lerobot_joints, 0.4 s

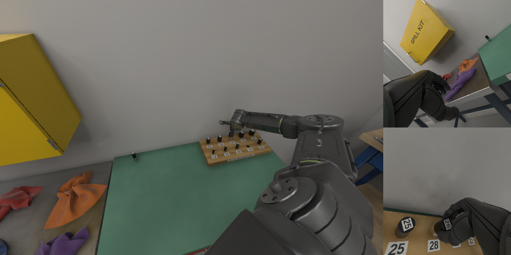R joints 29 82 -53 80 46 -49 77, 446 -634 897, 1 0 -100, 52 -85 1, 21, tips 12 22 105, 20 55 105, 6 55 105, -8 36 47, -18 35 43. L joints -54 75 -26 143 -67 -63 111, 265 258 900, 50 0 -87, -87 0 -50, 39, tips 13 -14 105, 18 -66 105, 3 -65 105, -11 -65 102, -23 -67 92. Torso joints 783. Base. Head -40 40. Camera 117 -56 1463, 59 -49 -64, -64 -77 0
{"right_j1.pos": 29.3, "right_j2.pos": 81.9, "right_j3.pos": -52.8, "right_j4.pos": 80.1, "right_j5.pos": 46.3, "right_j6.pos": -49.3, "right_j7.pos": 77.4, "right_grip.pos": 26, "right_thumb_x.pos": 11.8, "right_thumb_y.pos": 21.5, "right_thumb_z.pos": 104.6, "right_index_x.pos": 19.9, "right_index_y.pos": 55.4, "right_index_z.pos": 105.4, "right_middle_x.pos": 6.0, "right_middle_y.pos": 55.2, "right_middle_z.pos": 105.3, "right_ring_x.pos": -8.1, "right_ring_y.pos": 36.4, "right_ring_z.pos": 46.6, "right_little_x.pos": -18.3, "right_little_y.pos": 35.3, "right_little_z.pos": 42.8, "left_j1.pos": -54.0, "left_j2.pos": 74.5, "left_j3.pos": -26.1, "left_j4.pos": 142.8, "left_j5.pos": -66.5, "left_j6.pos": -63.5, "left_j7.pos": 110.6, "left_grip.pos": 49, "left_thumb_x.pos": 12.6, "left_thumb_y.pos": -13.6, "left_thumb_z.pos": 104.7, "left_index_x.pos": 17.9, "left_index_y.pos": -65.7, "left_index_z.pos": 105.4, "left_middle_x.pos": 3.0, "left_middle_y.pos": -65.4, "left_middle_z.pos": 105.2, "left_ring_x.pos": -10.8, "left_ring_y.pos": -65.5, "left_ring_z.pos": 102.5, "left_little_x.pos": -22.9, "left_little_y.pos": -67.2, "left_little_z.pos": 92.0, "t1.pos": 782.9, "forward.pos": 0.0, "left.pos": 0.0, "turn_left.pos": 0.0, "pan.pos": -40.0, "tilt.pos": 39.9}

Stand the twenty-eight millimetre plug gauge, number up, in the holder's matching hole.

{"right_j1.pos": 29.1, "right_j2.pos": 81.5, "right_j3.pos": -52.9, "right_j4.pos": 79.7, "right_j5.pos": 45.9, "right_j6.pos": -48.9, "right_j7.pos": 77.6, "right_grip.pos": 8, "right_thumb_x.pos": 14.8, "right_thumb_y.pos": 38.5, "right_thumb_z.pos": 99.6, "right_index_x.pos": 18.4, "right_index_y.pos": 45.7, "right_index_z.pos": 102.4, "right_middle_x.pos": 5.8, "right_middle_y.pos": 48.3, "right_middle_z.pos": 103.0, "right_ring_x.pos": -8.2, "right_ring_y.pos": 36.5, "right_ring_z.pos": 46.3, "right_little_x.pos": -17.9, "right_little_y.pos": 35.0, "right_little_z.pos": 42.8, "left_j1.pos": -54.1, "left_j2.pos": 74.6, "left_j3.pos": -26.1, "left_j4.pos": 142.7, "left_j5.pos": -66.6, "left_j6.pos": -63.5, "left_j7.pos": 110.7, "left_grip.pos": 49, "left_thumb_x.pos": 12.7, "left_thumb_y.pos": -13.3, "left_thumb_z.pos": 104.7, "left_index_x.pos": 17.9, "left_index_y.pos": -65.8, "left_index_z.pos": 105.4, "left_middle_x.pos": 3.1, "left_middle_y.pos": -65.7, "left_middle_z.pos": 105.1, "left_ring_x.pos": -10.8, "left_ring_y.pos": -65.5, "left_ring_z.pos": 102.5, "left_little_x.pos": -22.9, "left_little_y.pos": -67.3, "left_little_z.pos": 92.0, "t1.pos": 783.0, "forward.pos": 0.0, "left.pos": 0.1, "turn_left.pos": 0.0, "pan.pos": -40.0, "tilt.pos": 39.9}
